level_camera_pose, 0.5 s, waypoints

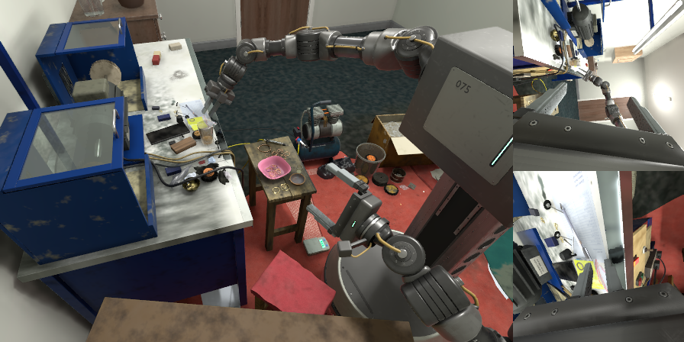R -196 710 1030, -57 80 -20, 75 60 27, 22. L 151 515 444, -62 0 79, 26 -94 20, 110. Camera 1456, 0 72 70, 100 0 0
R451678508443580480575560527022 L538629361438500579526406520110

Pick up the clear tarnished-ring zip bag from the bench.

R451679508
